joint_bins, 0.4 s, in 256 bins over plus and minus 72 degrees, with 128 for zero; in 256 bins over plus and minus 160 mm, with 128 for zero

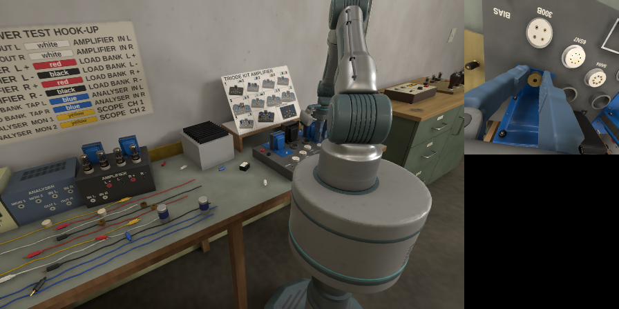R joints 61 47 102 5 33 -48, 307 -466 55, 2 6 -100, 28 96 6, 23. Torso joints 253. Base. Camera -122 610 589, 61 -62 -49, -74 -67 -7

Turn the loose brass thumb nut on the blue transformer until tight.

128 127 130 133 122 205 35 128 128 128 128
